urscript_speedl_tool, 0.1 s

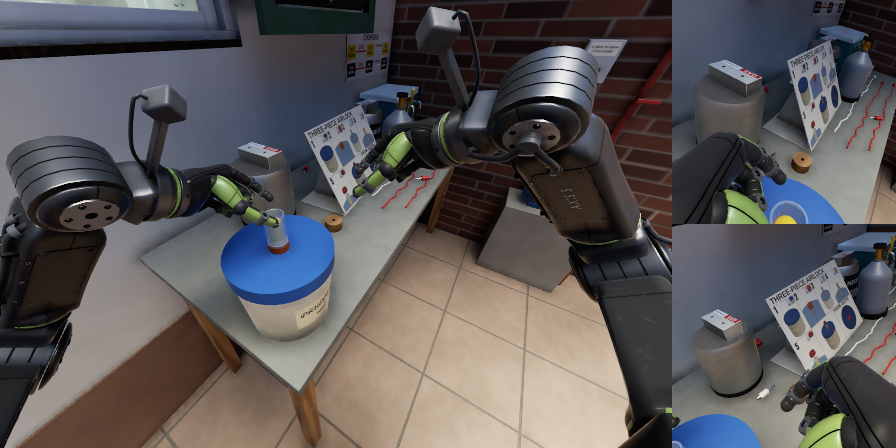R 40 182 345, -68 73 8, 12 0 99, 34, tips 15 13 124, 15 80 125, 7 44 74, -10 40 66, -21 39 60. L -112 229 333, 70 68 21, 29 0 -96, 40, tips 15 -9 124, 15 -83 125, 6 -44 70, -10 -40 61, -22 -39 56. Base. Head -5 38. Camera 510, 0 62 78, 100 0 0

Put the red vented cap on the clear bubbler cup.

speedl(in_tool([0.000, 0.000, 0.000, 0.00, 0.00, 0.00]), a=5) # right
rq_move(167) # right
set_thumb([0.000, 0.000, 0.000]) # right
set_index([0.000, 0.000, 0.000]) # right
set_middle([0.000, 0.000, 0.000]) # right
set_ring([0.000, 0.000, 0.000]) # right
set_little([0.000, 0.000, 0.000]) # right
speedl(in_tool([0.008, -0.003, -0.020, 0.00, 0.00, 0.00]), a=5) # left
rq_move(152) # left
set_thumb([0.000, 0.000, 0.000]) # left
set_index([0.000, 0.000, 0.000]) # left
set_middle([0.000, 0.000, 0.000]) # left
set_ring([0.000, 0.002, 0.015]) # left
set_little([0.000, 0.000, 0.000]) # left
set_base([0.000, 0.000, 0.00])
set_head([0.00, 0.00])
